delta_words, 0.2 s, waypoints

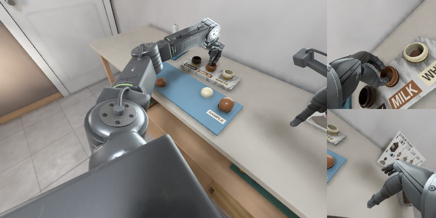R 332 238 181, 0 100 0, 88 0 47, 81, tips 13 -10 103, 18 89 104, 3 90 105, -11 90 102, -24 88 86. L 265 377 642, 0 100 0, -76 1 -66, 23, tips 12 -21 105, 20 -57 105, 5 -57 105, -8 -35 51, -18 -34 46. Base. Camera 444, 0 77 64, 100 0 0

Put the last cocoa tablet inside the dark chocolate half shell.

R right 0 tipaway 0 L up 7 near 1 cw 1 open 12t500508500i500492500m500491500r500500502l500500500 B500499500
